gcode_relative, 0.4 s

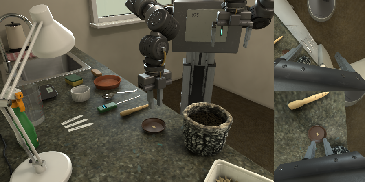R 677 -199 102, 3 3 -100, -66 76 0, 26. L 454 61 270, 0 0 -100, 0 100 0, 110. Camera 1341 -113 501, -87 -20 -46, -21 98 -4

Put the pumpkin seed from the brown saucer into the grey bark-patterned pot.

T1 G91 G1 X9.0 Y-1.6 Z-8.4 A-1.5 B1.5 C3.2 S26.4
